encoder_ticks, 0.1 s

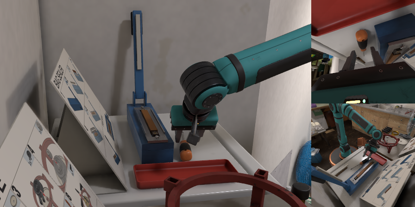R joints 7 -1 110 -36 78 108, 596 -195 61, -14 -57 -81, 97 -25 0, 44. Camera 975 570 429, -33 -89 -31, -94 34 2
2125,2039,3304,1633,2939,3273,44

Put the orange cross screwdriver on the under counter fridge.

2126,2039,3304,1632,2938,3273,44
